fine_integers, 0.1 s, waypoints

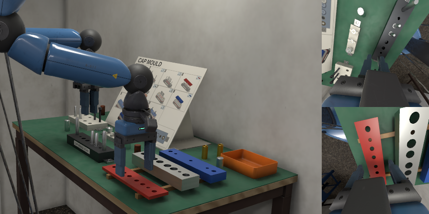R 288 -305 50, 0 0 -100, 100 0 0, 74. L 346 62 117, 0 -1 -100, -98 -21 0, 24. Base. Camera -248 -1121 415, 59 78 -21, 81 -59 4
28807,-30459,5000,-22191,-22225,-2,7400,34569,6241,11745,24362,-19727,28,2448,0,0,0

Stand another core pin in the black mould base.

28769,-30459,5052,-22328,-22098,4,7400,38100,16131,12313,24423,-19771,-21,2438,2,-14,-2
